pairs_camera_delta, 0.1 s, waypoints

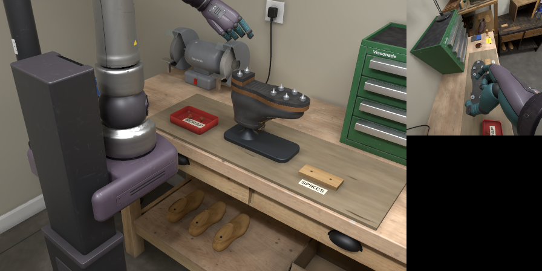R 112 -311 1185, 49 26 84, 60 60 -53, 41, tips 15 8 117, 15 86 118, 7 43 74, -10 40 66, -22 39 60. Base. Camera 727, 1 -86 -51

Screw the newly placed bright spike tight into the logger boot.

done
